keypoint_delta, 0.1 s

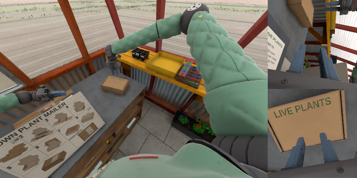R -164 500 638, 0 100 0, 95 0 -31, 30. L -512 506 419, 90 22 37, 31 -93 -20, 26. Base. Head -13 47. Camera 1479, 0 74 67, 100 -1 0

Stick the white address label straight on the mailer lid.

R500500500 L463510447487492531493495518 B500500500
